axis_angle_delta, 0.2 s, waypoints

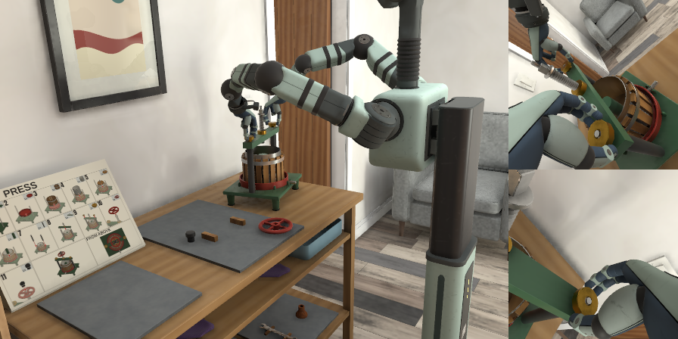R 620 -117 272, -2 -1 -100, 100 -4 -1, 35, tips 13 17 105, 20 65 105, 5 65 105, -9 36 47. L 566 112 271, -1 1 -100, -24 97 1, 35, tips 13 -17 104, 21 -63 105, 5 -65 105, -9 -36 47. Base. Camera -401 1368 643, 58 -76 -30, -80 -59 -5

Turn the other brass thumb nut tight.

right position: 0.1 0.3 0.1; rotation: 0.02 0.00 1.00 51.5; gripper: 4.4; thumb: -0.1 -0.6 0.0; index: 0.0 0.2 0.0; middle: 0.1 0.3 0.0; ring: 0.0 -0.3 0.8
left position: 0.2 0.0 0.1; rotation: 0.00 0.00 1.00 51.1; gripper: 4.3; thumb: 0.0 0.5 0.0; index: 0.0 -0.4 0.0; middle: 0.0 -0.3 0.0; ring: 0.0 0.2 0.7
base: 0.0 0.0 0.0
